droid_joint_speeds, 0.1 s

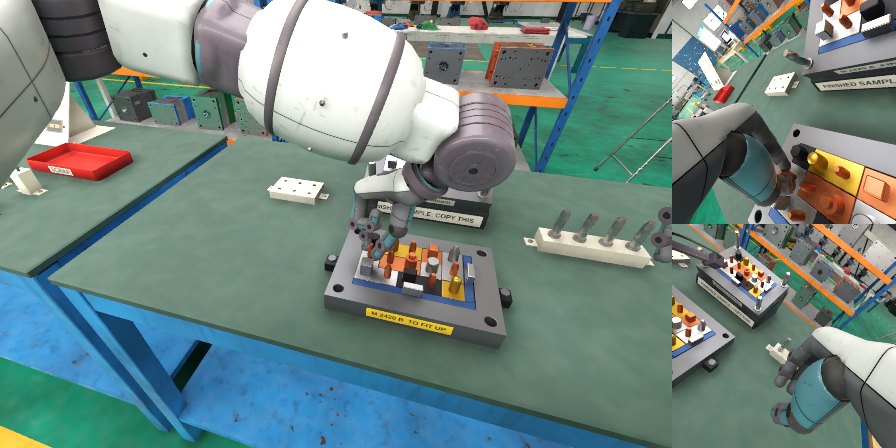R joints 147 78 -95 130 78 -72 45, 624 -301 172, 0 0 -100, 98 18 0, 23, tips 21 37 153, 33 79 155, 9 80 155. L joints 147 25 -112 112 85 -106 134, 667 81 66, -16 12 -98, -57 -82 -1, 0, tips 21 -42 153, 24 -70 155, 9 -56 79. Torso joints 283. Base. Camera 260 25 425, 76 23 -61, 29 -96 0

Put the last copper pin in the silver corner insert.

[0.01, -0.08, 0.03, -0.10, 0.04, -0.02, -0.03, 0.81, 0.000, 0.000, 0.000, 0.000, 0.015, 0.000, 0.000, 0.011, 0.001, -0.02, 0.00, -0.01, 0.00, -0.02, 0.01, 0.01, 1.00, 0.000, 0.000, 0.000, 0.000, 0.000, 0.000, 0.000, 0.000, 0.000, 0.000, 0.000, 0.000, 0.00]
